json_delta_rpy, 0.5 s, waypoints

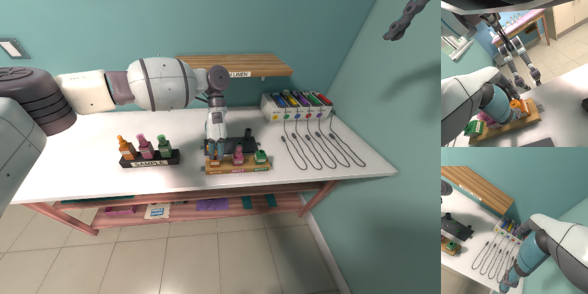R 556 -463 464, 0 0 -100, 100 0 0, 119, tips 21 -14 152, 30 130 154, 6 130 155. L 615 -21 100, -2 3 -100, 100 9 -2, 18, tips 21 -39 153, 34 -77 154, 8 -77 154. Base. Head -5 45. Camera 227 -8 518, 70 -7 -71, -10 -100 0

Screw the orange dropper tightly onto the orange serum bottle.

{"right": {"position": {"x": 0.6, "y": -0.1, "z": -0.4}, "index": {"index_x": 0.0, "index_y": -0.1, "index_z": 0.0}, "middle": {"middle_x": 0.0, "middle_y": -0.1, "middle_z": 0.0}}, "left": {"position": {"x": 0.0, "y": 0.0, "z": -2.0}, "rotation": {"roll": 0.0, "pitch": 0.0, "yaw": -2.0}, "grip": 0.18, "thumb": {"thumb_x": 0.1, "thumb_y": 1.9, "thumb_z": 0.2}, "index": {"index_x": 0.2, "index_y": -2.2, "index_z": 0.1}, "middle": {"middle_x": 0.0, "middle_y": -2.0, "middle_z": 0.0}}, "base": {"forward": -0.1, "left": 0.0, "turn_left": 0.0}}
